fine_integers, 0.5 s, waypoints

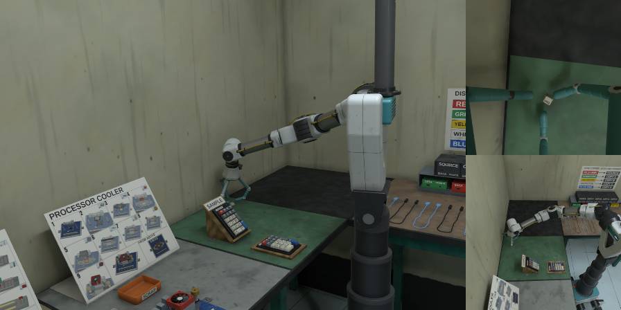R 707 -480 -4, 14 -9 -99, -82 55 -16, 40, tips 0 -26 167, 23 13 167, -22 13 167. Base. Camera -156 1266 724, 42 -88 -24, -91 -42 -6
70669,-48038,-405,-14376,26944,-2207,3992,0,-2648,16703,2297,1312,16715,-2248,1337,16724,0,0,0

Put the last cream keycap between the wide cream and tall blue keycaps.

70964,-48272,-518,-14414,26899,-2345,3966,0,-2652,16698,2300,1321,16706,-2303,1268,16714,7,-1,1
